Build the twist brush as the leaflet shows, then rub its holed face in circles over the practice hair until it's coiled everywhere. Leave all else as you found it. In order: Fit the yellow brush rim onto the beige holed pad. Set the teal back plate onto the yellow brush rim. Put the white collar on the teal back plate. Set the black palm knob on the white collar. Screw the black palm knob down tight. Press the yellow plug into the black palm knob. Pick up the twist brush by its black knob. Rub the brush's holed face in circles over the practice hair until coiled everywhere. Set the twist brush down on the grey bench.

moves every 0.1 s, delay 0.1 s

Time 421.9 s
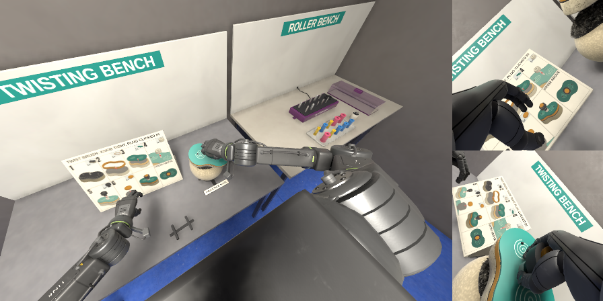C552 R487626340478592533416465541021t513530602i518564605m503563604r489568602l477570592e591592310 L417650299483590540517543411041t512488604i520434606m505433605r492466555l482467550e400602193 E469552

R499506501
R498512503r500502500
R497515504500500500500
R498513505
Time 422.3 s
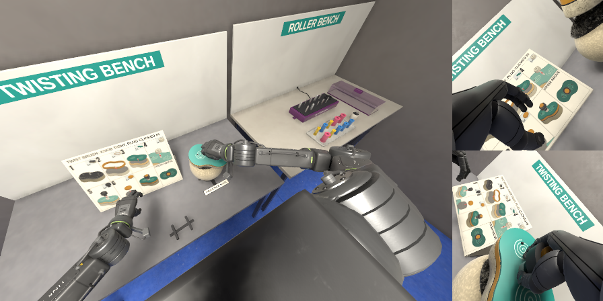C552 R486629341479592533416466541021t513530602i518564605m503563604r489567602l477570592e590593309 L417650299483590540517543411041t512488604i520434606m505433605r492466555l482467550e400602193 E469552

R500509507499501501500
R503504510499502502500m501489497r500497500
R511503508498502503500
R517506505498502503500
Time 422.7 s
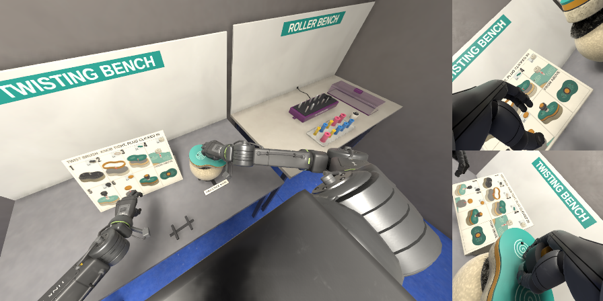C552 R486631344477592532417464543020t513530603i518564605m504563604r489566602l477570592e590594310 L417650299483590540517543411041t512488604i520434606m505433605r492466555l482467550e400602194 E469552

R518510494498502503500r500503500
R513512484498503503500
R499509480497503502500
R484504483497503502500r500498500
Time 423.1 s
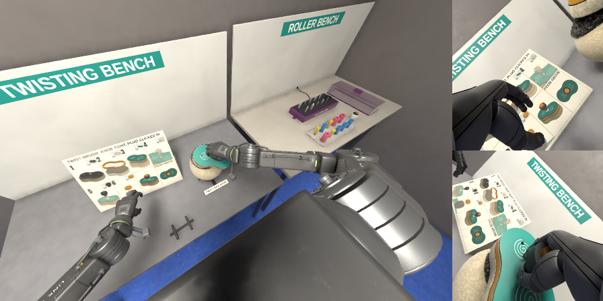C552 R490633341474591531419462545020t513531602i517564605m504563604r489568602l477570592e594593305 L417650299483590540517543411041t512488604i520434606m505433605r492466555l482467550e400602194 E469552

R475496496497502502500r500495500
R473490510497502502500
R483487524497502502500t502526488m500491498r500502500
R497488533497502503500
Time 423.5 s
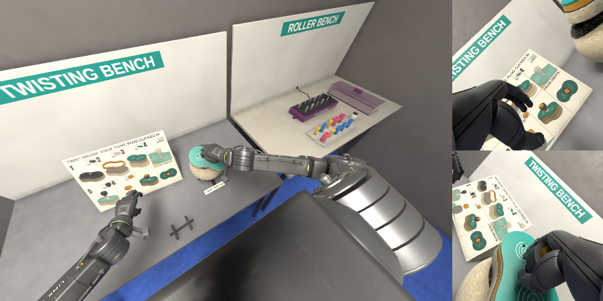C552 R483631342473592529421462548019t513531602i517565606m504561603r489564602l477570592e588598307 L417650300483590540517543411041t512488604i520434606m505433605r492466555l482467550e400602194 E469552

R514494533497502503500
R528501527497502503500
R535509512497502503500r500497500
R534515497498502503500
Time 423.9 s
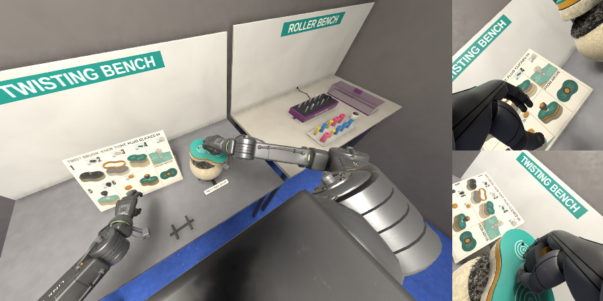C552 R488630350470592526424461551020t515531602i518565606m504562604r489567602l477570592e592592309 L417650300483590540517543411041t512488604i520434606m505433605r492466555l482467550e400602194 E469552

R523516482498502502500e520494483
R510514473497502502500t499526488r500503500
R492508473497502501500
R479501480496502501500
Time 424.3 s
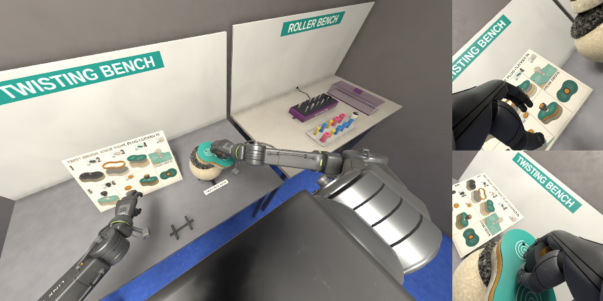C552 R493634344467591524426459554019t513532602i517565605m504562604r489567602l477570592e596592304 L417650299483590540517543411041t512488604i520434606m505433605r492466555l482467550e400602194 E469552

R471493495496502501500i501493500m500490498r500498500
R472489510496502501500t502526488r500496500
R482488525496502502500
R496491534497502502500r500502500
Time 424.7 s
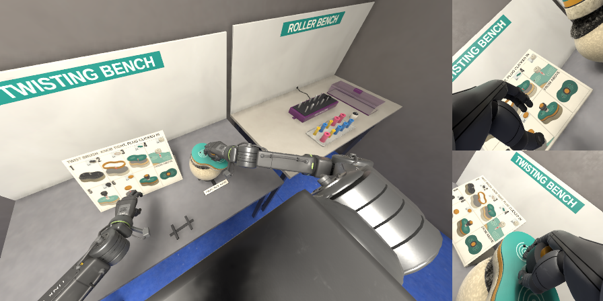C552 R485631345467592522428460557019t512531602i518565606m504562604r489565602l477570592e590596307 L417650300483590540517543411041t512488604i520434606m505433605r492466555l482467550e400602194 E469552

R513497534497502502500
R526504528497502502500
R533511513497502502500
R532516497497502502500r500497500
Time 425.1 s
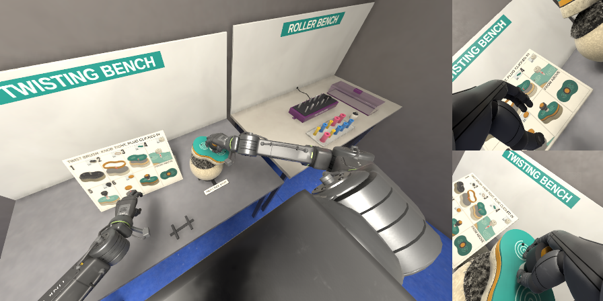C552 R490630354464592519430461560020t515531602i518565606m504562604r489568602l477570592e593591309 L417650300483590540517543411041t512488604i520434606m505433605r492466555l482467550e400602194 E469552

R522516482497502501500
R509512472497502501500
R491505473497502500500r500503500
R478498479496502500500
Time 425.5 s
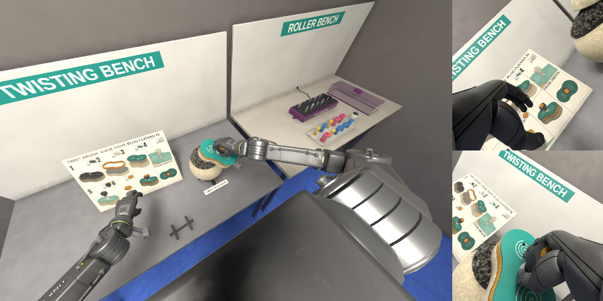C552 R495633347462591517433460562019t514532602i518565606m504562604r489565602l477570592e597591303 L417650299483590540517543411041t512488604i520434606m505433605r492466555l482467550e399602194 E469552

R471492495496501500500
R471488511496501501500r500498500
R481489526496501501500r501495499
R494493535496501501500
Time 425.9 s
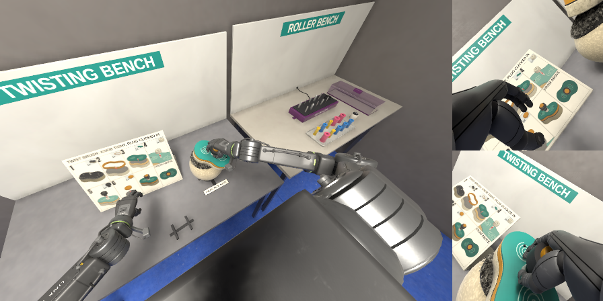C552 R487630348462591514434463565019t513532602i518565606m504562604r489566602l477570592e591595307 L417650300483590540517543411041t512488604i520434606m505433605r492466555l482467550e400602194 E469552

R512500534496501501500r500502500
R524507528496501501500
R531513513497502501500
R531516497497502501500r500500501
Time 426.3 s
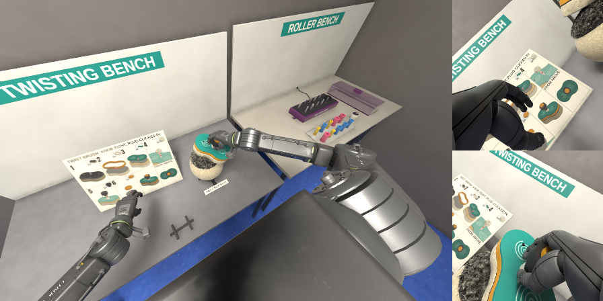C552 R492630357461591510435465567019t514532602i518565606m504562604r490568602l477570592e593589310 L417650300483590540517543411041t512488604i520434606m505433605r492466555l482467550e400602194 E469552

R521515481497502501500r500497500
R508510472497502500500
R491502472497501500500m500490497r500501500e499510493
R479496477496501499500
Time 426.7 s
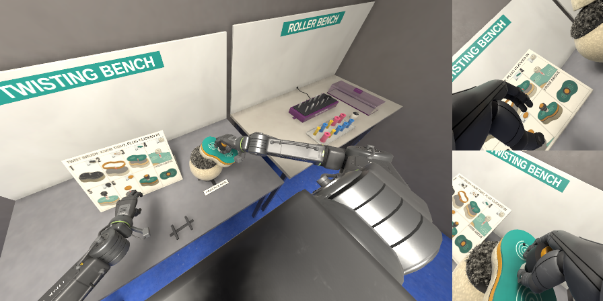C552 R496633351459591509437465570019t513532602i518565606m504562604r490565602l477570592e597589305 L417650299483590540517543411041t512488604i520434606m505433605r492466555l482467550e399602193 E469552

R479495485
R485496492
hold
R497500497
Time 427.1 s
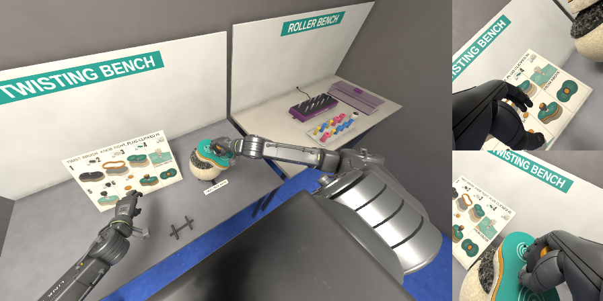C552 R491631348460591507438467571019t512532602i518565606m504562603r490567602l477570592e595591306 L417650299483590540517543411041t512488604i520434606m505433605r492466555l482467550e400602193 E469552

Rr500499500
hold
R497500499499499501500
R489497506495498505500
R481493515490497509500
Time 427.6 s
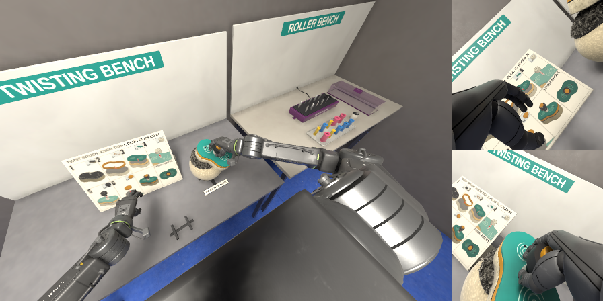C552 R491631348460591506438467571019t512532602i518565606m504562603r489566602l477570592e594592306 L417650299483590540517543411041t512488604i520434606m505433605r492466555l482467550e400602193 E469552

R483493528490497509500t503525488r500502500
R492496536492499507500
R508504536494500504500
R521510529496501502500m500493499r500499500
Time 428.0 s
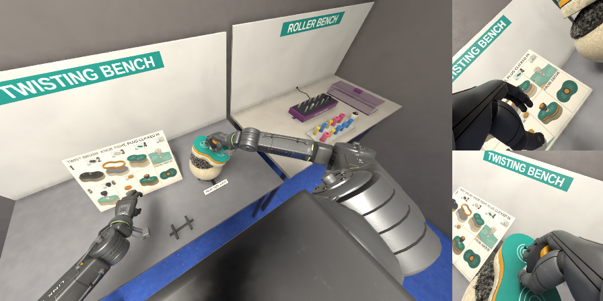C552 R486628356452588497438469573018t514532601i518565606m504560603r489567602l477570592e591588313 L417650300483590540517543411041t512488604i520434606m505433605r492466555l482467550e400602194 E469552

R529515512496501501500t501525489r500496500
R529517496497501500500
R520513480496501500500t499525489m500492498r500502500
R507507470
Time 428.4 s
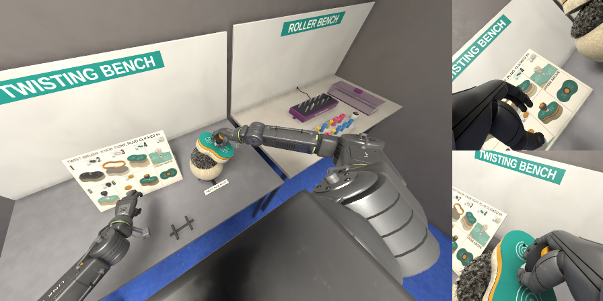C552 R494631359451587493439471574019t515532602i518566606m504562604r489564602l477570592e596583312 L417650299483590540517543411041t512488604i520434606m505433605r492466555l482467550e400602193 E469552

R490499471496501499500
R477493478496501499500i500492499m500490497r500499500
R469489495496501499500t502525488m500490498r500496500
R468490510496500499500t503525488r500498500
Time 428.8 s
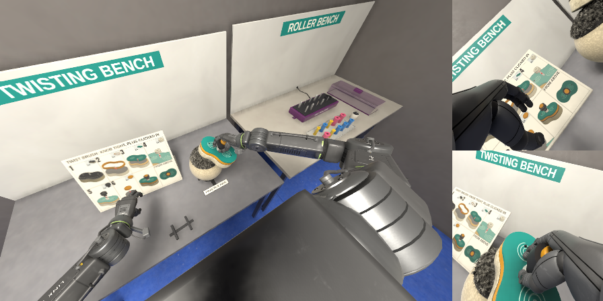C552 R491630352451587491441474576017t511532602i518564605m504561603r489566601l477570592e594587310 L417650299483590540517543411041t512488604i520434606m505433605r492466555l482467550e399602194 E469552

R477494526495500499500m500492499r500503501
R490500535
R507507534496500500500
R520513526497500500500r500499500
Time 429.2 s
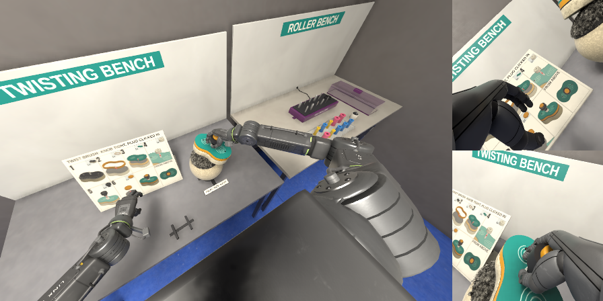C552 R486628360452587488441478577017t513533601i518564605m504560603r489568602l477570592e589587316 L417650300483590540517543411041t512488604i520434606m505433605r492466555l482467550e400602194 E469552

R528515510497501500500t501524489r500495499
R528515495497501500500
R519510479497501500500r500502500
R507503470497500499500
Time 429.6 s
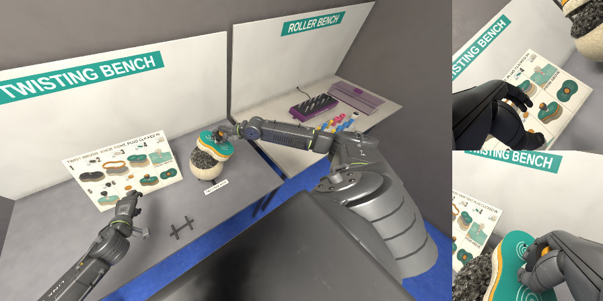C552 R494631363451586485441480578017t515533601i518564605m504562604r489564601l477570592e593582314 L417650299483590540517543411041t512488604i520434606m505433605r492466555l482467550e400602193 E469552

R490496471497500499500
R476491478496500498500m500490497r500499500
R468489495r500496500
R466491510496499498500
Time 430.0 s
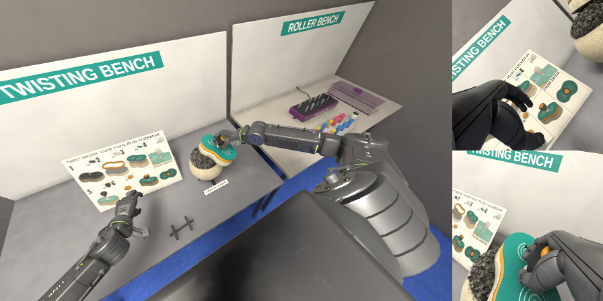C552 R492630356452586483442483579017t512533601i518564605m503561603r489567601l477570592e592585313 L417650299483590540517543411041t512488604i520434606m505433605r492466555l482467550e399602193 E469552

R475496526496499499500m501493499r500502501
R488503534496499499500r500504501
R505510532496500499500
R519514524497500499500
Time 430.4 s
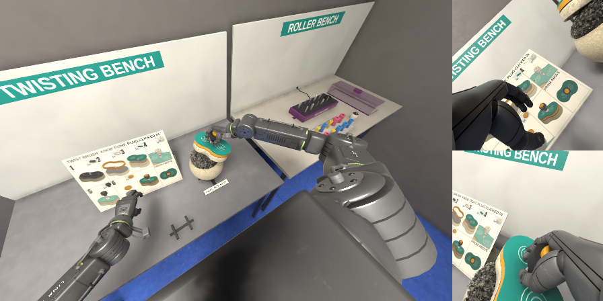C552 R486628364453586480441487580016t513533601i518564605m504560603r489567602l477570592e585587319 L417650299483590540517543411041t512488604i520434606m505433605r492466555l482467550e400602194 E469552

R527515508497500499500r500496500
R529513493r501494499
R519507478498500499500r500496499e520487492
R507500469498500498500m499491498r500503500
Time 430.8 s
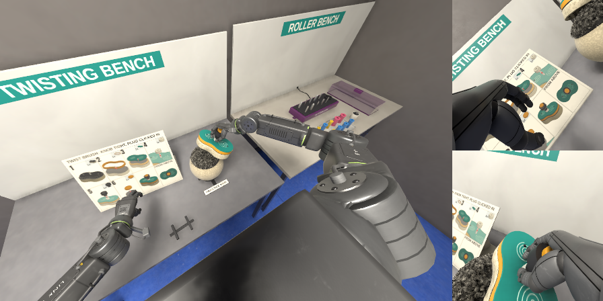C552 R493631366454586477441490580017t514533601i518564605m505562604r490564602l477570592e590584316 L417650299483590540517543411041t512488604i520434606m505433605r492466555l482467550e400602193 E469552

R490493470497499498500
R476489478497499498500
R467490495496499498500
R465493511496499498500r500500501
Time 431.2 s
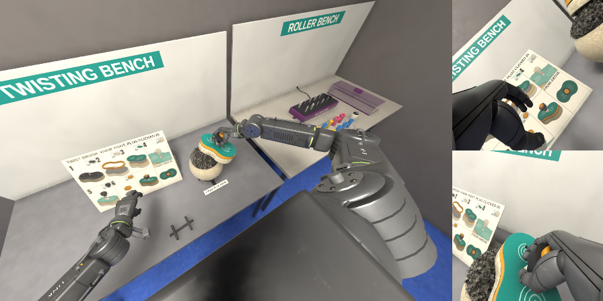C552 R490629359455586475441492580016t512533601i518564605m503561603r489566601l477570592e588584317 L417650299483590540517543411041t512488604i520434606m505433605r492466555l482467550e399602193 E469552

R474499525496499498500
R486506533
R504512531497499499500t503523490m501494499r500502500
R519515523498499499500
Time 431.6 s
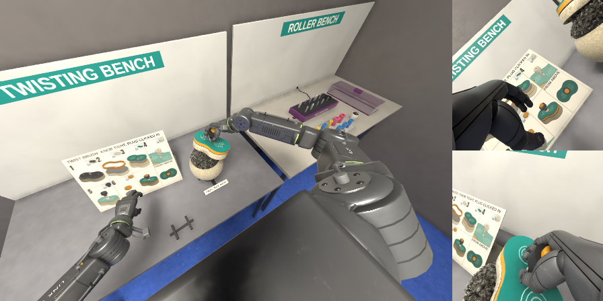C552 R484628367457586472440496580015t513533601i518564605m503559603r490566602l477570592e580587322 L417650299483590540517543411041t512488604i520434606m505433605r492466555l482467550e400602194 E469552

R527514506498499499500
R528510491498499498500t500523490i499491498m500487497r500493499l500497500
R519503477m500485496l500495500
R507496469498499498500
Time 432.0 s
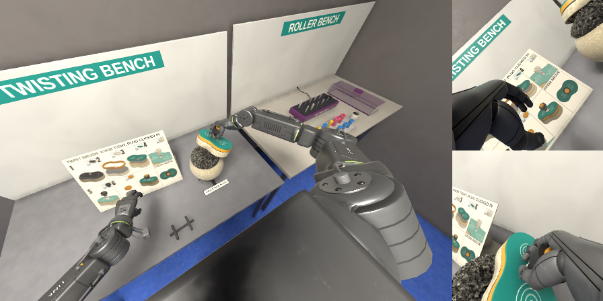C552 R491632369458585469439499579010t515538601i518558604m504562604r489565601l477568592e584585319 L417650299483590540517543411041t512488604i520434606m505433605r492466555l482467550e400602193 E469552

R489491470498499498500t500523488i499497499m500484496r501495500
R476489476498498498500
R476491485498499498500
Rt500524487i500498500m500489497r501496500
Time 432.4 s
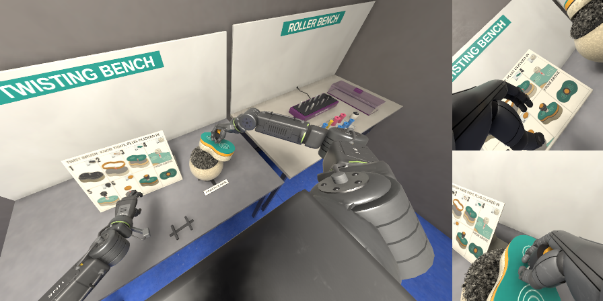C552 R488629363459586468439500579007t514536602i517556603m504558603r489562601l477565592e584585320 L417650299483590540517543411041t512488604i520434606m505433605r492466555l482467550e399602193 E469552

R491500494498499499500
Rt500525487m500491498r501498500
hold
hold
